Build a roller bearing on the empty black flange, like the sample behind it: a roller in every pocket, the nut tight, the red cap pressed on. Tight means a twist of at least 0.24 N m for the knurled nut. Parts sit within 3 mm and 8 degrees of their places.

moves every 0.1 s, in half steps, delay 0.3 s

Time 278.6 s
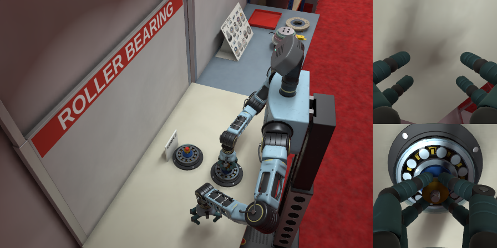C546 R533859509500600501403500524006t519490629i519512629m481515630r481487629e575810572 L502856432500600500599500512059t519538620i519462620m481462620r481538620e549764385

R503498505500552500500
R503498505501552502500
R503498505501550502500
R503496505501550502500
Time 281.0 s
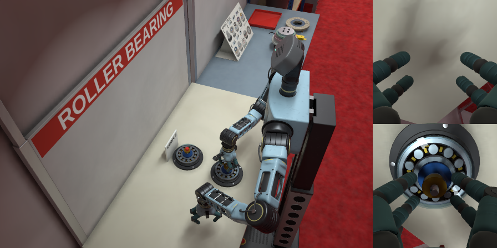C546 R533856509500600500445500583048t519468631i519532631m481532631r481468631e583813566 L502856433500600500599500512059t519538620i519462620m481462620r481538620e549764385

R552494594500494500500
R560506608500494500500e565488598
R563510614499494498500e571478605
R563512614500494500500e576466606
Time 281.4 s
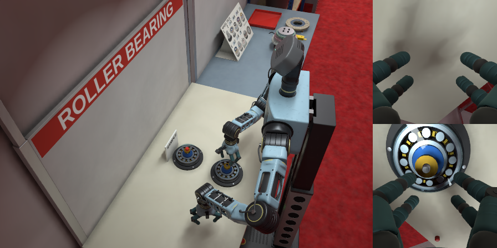C546 R537850517499600500443500582048t518468631i519532631m481532631r481468631e586813571 L502856432500600500599500512059t519538620i519462620m481462620r481538620e549764385

R563512614502494499500e577454604
R563512614502494499500e577440604
R563512614501494498500
R563512614501494498500
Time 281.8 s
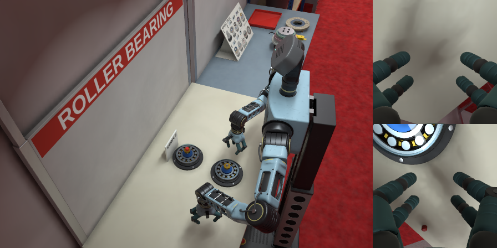C546 R547852536499600499440500580047t518469631i519532631m481531631r481469631e598810588 L502856433500600500599500512059t519538620i519462620m481462620r481538620e549764385

R563512614502494499500
R561512614502494499500
R561512612500494500500
R559514606500494500500
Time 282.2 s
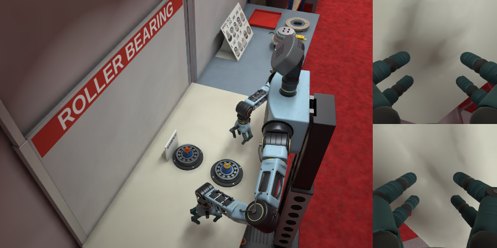C546 R557854555500600499438500578047t518469631i519532631m481531631r481469631e611799606 L502856433500600500599500512059t519538620i519462620m481462620r481538620e549764385

R553518600500494500500
R544526581500494500500
R535536563500494500500
R523540539
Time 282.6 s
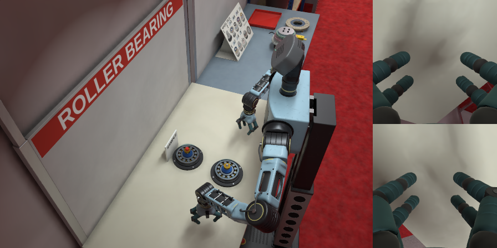C546 R567856574499600500435500576047t518469631i519532631m481531631r481469631e619776621 L502856433500600500599500512059t519538620i519462620m481462620r481538620e549764385

R514536521502496499500
R506524509
hold
R502504499
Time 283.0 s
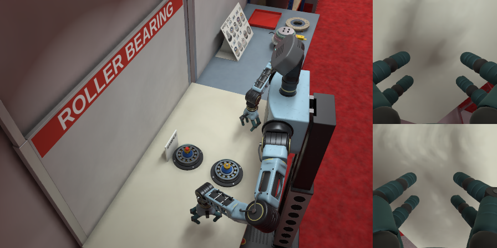C546 R573862584500600499433500574047t518469631i519532631m481531631r481469631e618763627 L502856433500600500599500512059t519538620i519462620m481462620r481538620e549764385

hold
hold
hold
hold
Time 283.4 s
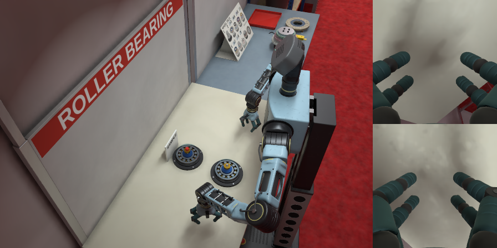C546 R573864584500600500432500574047t518469631i519532631m481531631r481469631e619765626 L502856433500600500599500512059t519538620i519462620m481462620r481538620e549764385

B499501499
B494507494
B484517484
B474528473
B468536466
B466539464
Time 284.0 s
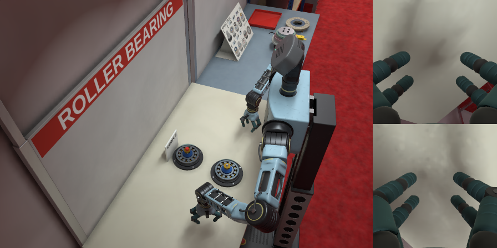C546 R574865584500600500433500574047t518469631i519532631m481531631r481469631e621765624 L502856433500600499599500511059t519538620i519462620m481462620r481538620e549764384

B468536467
B475527474
B485516484
hold
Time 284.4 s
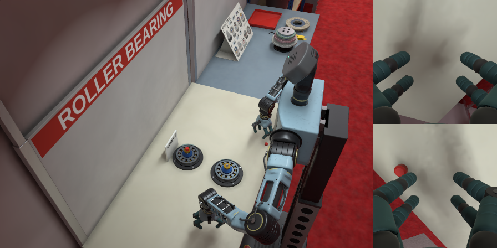C546 R589865571500600500439500579047t518469631i519532631m481531631r481469631e641765605 L504856426500600499600500503059t519538620i519462620m481462620r481538620e547763372

hold
hold
hold
hold
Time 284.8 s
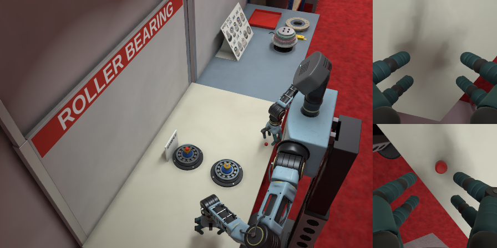C546 R600864558500600501445499583047t518469631i519532631m481531631r481469631e651765593 L506856419499600500600501497059t519538620i519462620m481462620r481538620e545764366

hold
hold
hold
hold
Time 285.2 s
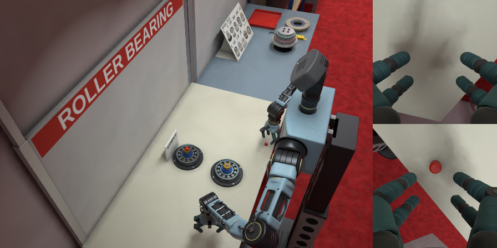C546 R599865559500600500444500583047t518469631i519532631m481531631r481469631e651765593 L505856421500600500600500497059t519538620i519462620m481462620r481538620e545764366

hold
hold
hold
R498524501t500505500i500495500m500495500r500505500
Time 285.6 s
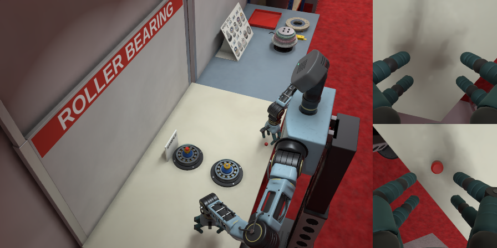C546 R599865559500600500444500583047t518469631i519532631m481531631r481469631e651765593 L505856420500600500600500497059t519538620i519462620m481462620r481538620e545764366

R495546504
R495548504t500505500m500495500r500505500
R498534501t500505500i500495500m500495500r500505500
R500518500t500505500i500495500m500495500r500505500
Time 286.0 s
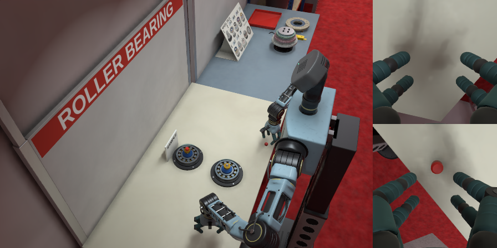C546 R599865559500600500444500583046t518470631i519531631m481531631r481469631e651766593 L505856420500600500600500497059t519538620i519462620m481462620r481538620e545764366

R502510499t500505500i500495500m500495500r500505500
Rt500505500i500495500m500495500r500505500
Rt500505500i500495500m500495500r500505500
Rt500505500i500495500m500495500r500505500
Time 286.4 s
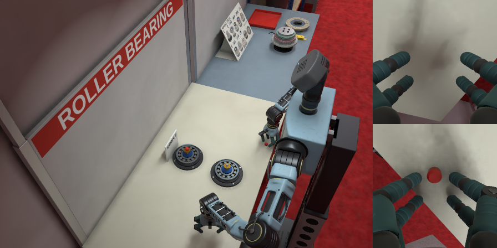C546 R598872560500600500444500583033t518476631i519525631m481525631r481475631e652772590 L505856420500600500600500497059t519538620i519462620m481462620r481538620e545764366

Rt500505500i500495500m500495500r500505500
Rt500505500i500496500m500495500r500505500
Rt500503500i500498500m500495500r500505500
Rt500500499i500501500m500495500r500505500
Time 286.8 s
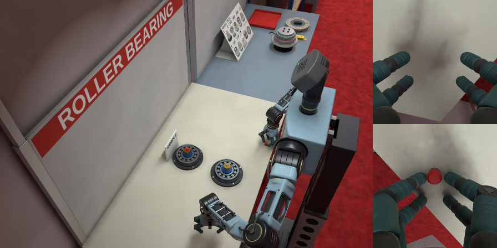C546 R598873560500600500444500583021t518482631i519519631m481519631r481481631e653773589 L505856420500600500600500497059t519538620i519462620m481462620r481538620e545764366

Rm500495500r500505500
Rm500495500r500505500
Ri500499500m500495500r500505500
Rt500499500m500495500r500505500
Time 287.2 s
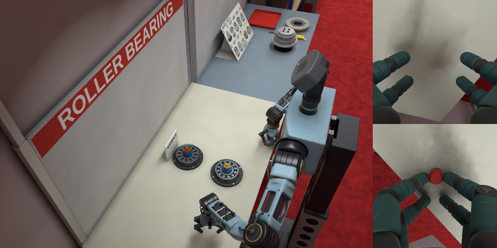C546 R598873560500600500444500583018t518485632i519518631m481514631r481486631e653773589 L505856420500600500600500497059t519538620i519462620m481462620r481538620e545764366

Rm500495500r500505500
Rt500502499i500494498m500496498r500504498
Rt500509497i500485494m500487493r500512493
Rt500515494i500477490m500479488r500520488
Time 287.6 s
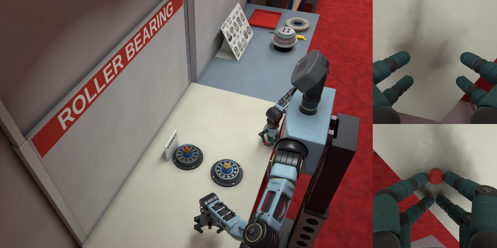C546 R598873560500600500444500583019t518484631i519519631m481508631r481492631e653773589 L505856420500600500600500497059t519538620i519462620m481462620r481538620e545764366

Rt500516494i500477490m500478487r500521488
Rr500521488
hold
hold
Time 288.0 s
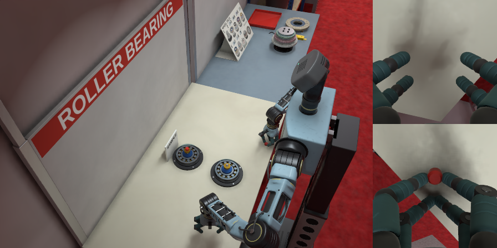C546 R598873560500600500444500583015t518485630i519516630m481505630r481494630e653773589 L505856420500600500600500497059t519538620i519462620m481462620r481538620e545764366

R502498499i500477489
R502494499
R502488499
R502480499
R499468498
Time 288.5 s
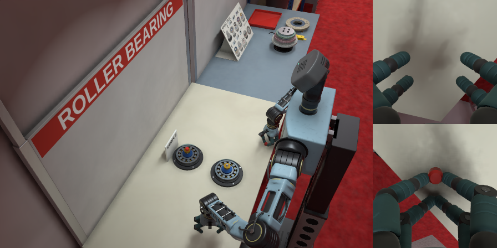C546 R598873560500600500444500583014t518486630i519516631m481505630r481495630e653773589 L505856420500600500600500497059t519538620i519462620m481462620r481538620e545764366

R495454493500498500500
R479440483500496500500
R460434468500494500500
R434444450500494500500
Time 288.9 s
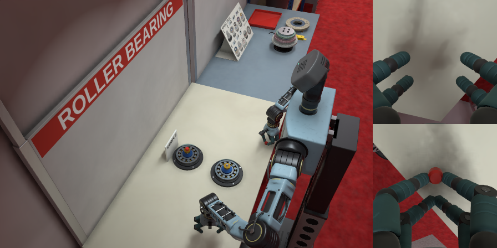C546 R598870560500600500444500583014t518486630i519516631m481505630r481495630e652770591 L505856420500600500600500497059t519538620i519462620m481462620r481538620e545764366

R416456434
R406468425500494500500
R403472423500494500500
R400476422500494500500
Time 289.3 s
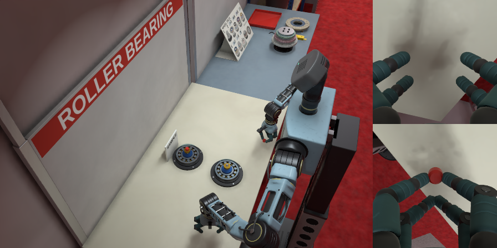C546 R592860555500600500442500582014t518486630i519516631m481505630r481495630e651771591 L505856420500600500600500497059t519538620i519462620m481462620r481538620e545764366

R400476422500494500500
R400476422499494503500
R403474423499494503500
R403474423
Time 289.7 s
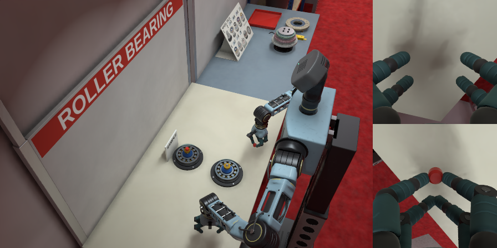C546 R576855543500600500440500580014t518486630i519516631m481505630r481495630e642793580 L505856420500600500600500497059t519538620i519462620m481462620r481538620e545764366

R405476424501494502500e383534438
R406476425
R413478431501494502500
R423484440498494501500
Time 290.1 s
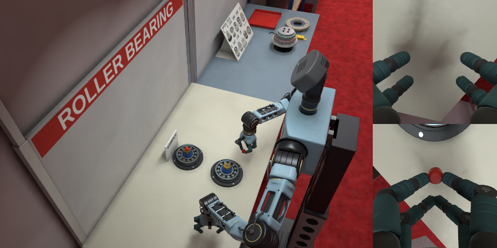C546 R559851529500600500437500578014t518486630i519516631m481505630r481495630e624805569 L505856420500600500600500497059t519538620i519462620m481462620r481538620e545764366

R436492449498494501500
R456504465
R472512477499496503500
R488512488
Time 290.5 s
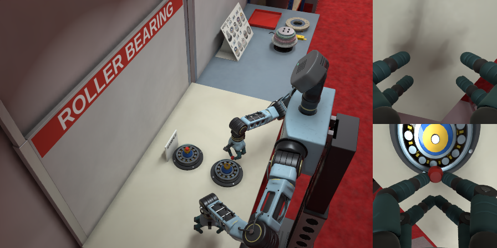C546 R543848517500600501435500576013t518487630i519516630m481505630r481495630e605808559 L505856420500600500600500497059t519538620i519462620m481462620r481538620e545764366

hold
hold
hold
R503508503
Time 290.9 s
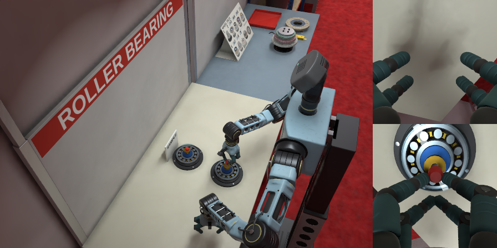C546 R537849512500600500433500574013t518487630i519516630m481505630r481495630e599808554 L505856420500600500600500497059t519538620i519462620m481462620r481538620e545764366

R506516504
R506520504
R505518502
R503516501
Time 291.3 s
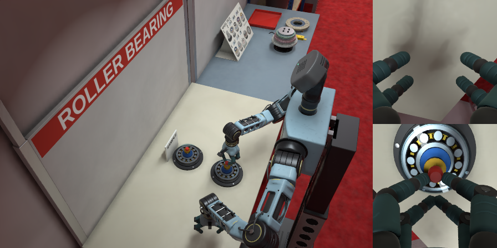C546 R536850512500600500433500574013t518487630i519516630m481505630r481495630e599808554 L505856420500600500600500497059t519538620i519462620m481462620r481538620e545764366

R503514501
R503514501
R503512501
R503512501
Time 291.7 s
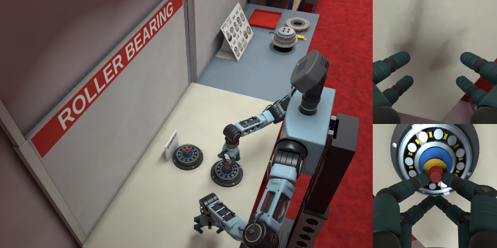C546 R537853512500600500433500574013t518487630i519516630m481505630r481495630e601808554 L505856420500600500600500497059t519538620i519462620m481462620r481538620e545764366

R503514501
R501514502
R501514502
hold
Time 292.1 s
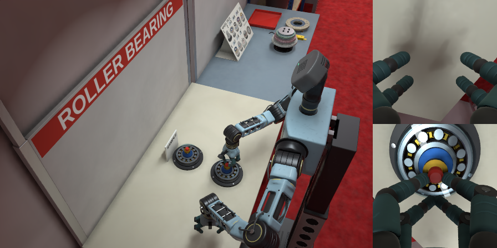C546 R537854512499600500433500574013t518487630i519516630m481505630r481495630e601809554 L506856420500600500600500497059t519538620i519462620m481462620r481538620e545764366

hold
hold
hold
R500502500
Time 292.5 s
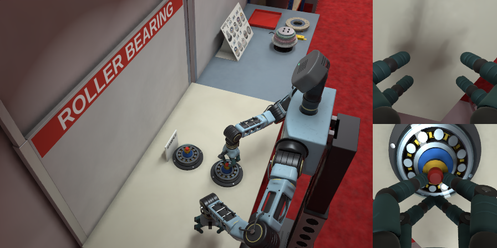C546 R537855512499600500433499574013t518486630i519515630m481505630r481495630e601809554 L506856420500600500600500497059t519538620i519462620m481462620r481538620e545764366

R500496500
R500492500
R500492500i500478491
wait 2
R502496499
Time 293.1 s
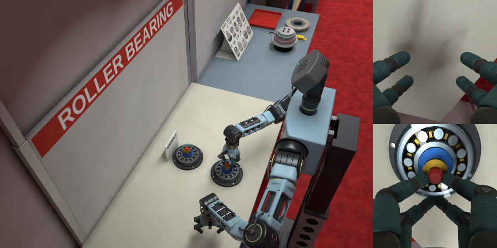C546 R537855512499600500433500574013t518486630i519515630m481505630r481495630e601809554 L505856420500600500600500497059t519538620i519462620m481462620r481538620e545764366

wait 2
Rt500507497i500489495m500489494r500511494
R500498500t500499500i500499500m500500499r500501500
Rt500498500i500502500m500502500r500498500
R503496501t500496500i500504500m500504500r500496500
R503488501t500490500i500510500m500515500r500484500
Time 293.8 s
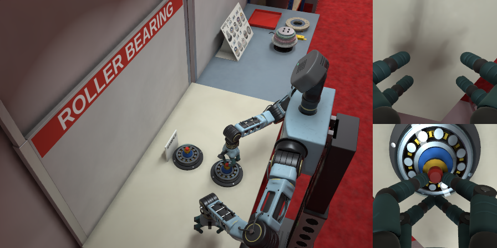C546 R537854512500600500433500574014t518486630i519516631m481505630r481494630e601809554 L505856420500600500600500497059t519538620i519462620m481462620r481538620e545764366

R503480501t500485500i500514499m500519500r500481500
R503466501t501491501i500509500m500517501r500483501
R504456505i500503500
R513454519m500505500
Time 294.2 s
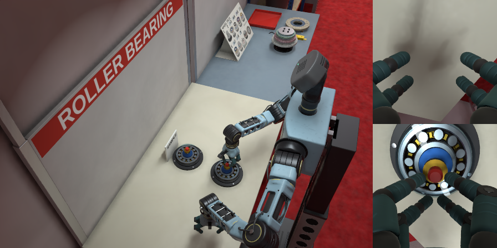C546 R537853512500600500433500574028t518478631i519522631m481514631r481486630e601809554 L505856420500600500600500497059t519538620i519462620m481462620r481538620e545764366

R523458538
R537472565e535490550
R550484585r500499500
R557494600
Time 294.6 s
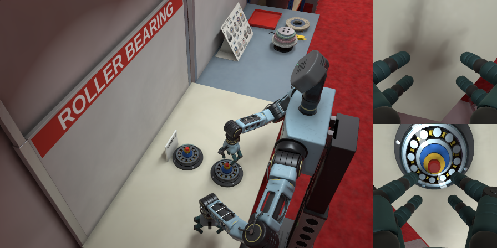C546 R538846514499600500433499574041t519472631i519528631m481527631r481473631e600808555 L505856420500600500600500497059t519538620i519462620m481462620r481538620e545764366

R560498602
R561500604
R558500603
R557500600
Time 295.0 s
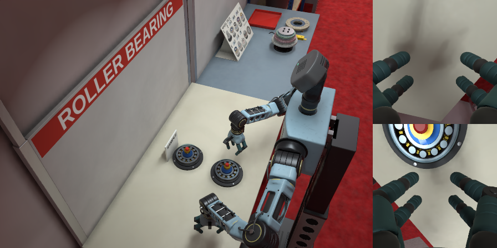C546 R545843528499600500433500574040t519472631i519528631m481528631r481472631e609806564 L505856420500600500600500497059t519538620i519462620m481462620r481538620e545764366

R554500592
R547500582
R541500569
R532500554
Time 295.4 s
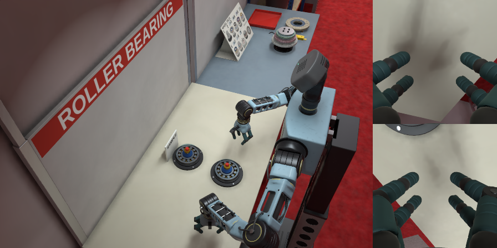C546 R555843545499600500433500574040t519472631i519528631m481528631r481472631e623801575 L505856420500600500600500497059t519538620i519462620m481462620r481538620e545764366

R524500540
R515500524
hold
hold
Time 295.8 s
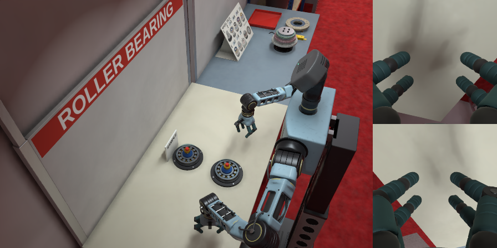C546 R561844555499600500433500574040t519472631i519528631m481528631r481472631e633794582 L505856420500600500600500497059t519538620i519462620m481462620r481538620e545764366

hold
hold
hold
hold
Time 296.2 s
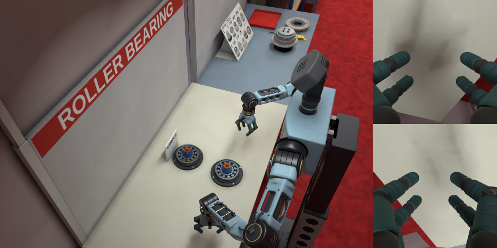C546 R563844558500600500433500574040t519472631i519528631m481528631r481472631e635792583 L505856420500600500600500497059t519538620i519462620m481462620r481538620e545764366

hold
hold
hold
hold
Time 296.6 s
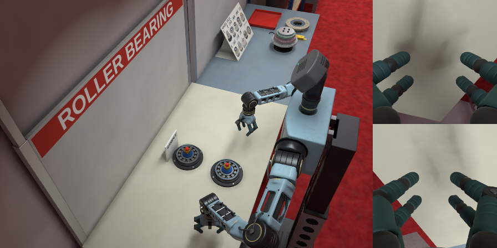C546 R563844558500600500433500574040t519472631i519528631m481528631r481472631e635792583 L505856420500600500600500497059t519538620i519462620m481462620r481538620e545764366

hold
hold
hold
hold
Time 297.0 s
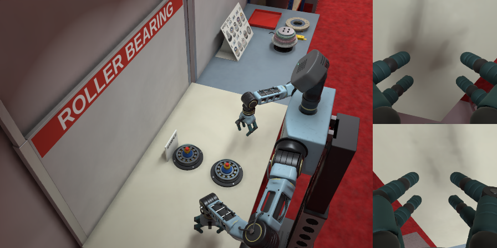C546 R563844558500600500433500574040t519472631i519528631m481528631r481472631e635792583 L505856420500600500600500497059t519538620i519462620m481462620r481538620e545764366

done
